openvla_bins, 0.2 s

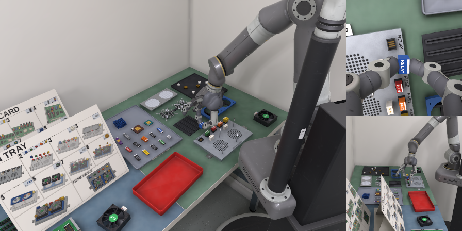R 128 31 1212, -18 78 60, -54 -59 60, 9, tips 0 -18 175, 30 95 176, 0 14 177, -30 96 176. Base. Camera 885, -3 -78 -63

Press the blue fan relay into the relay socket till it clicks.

125 146 124 127 111 114 0 128 128 128 128 128 128 128 128 128 128 128 128 128 128 128
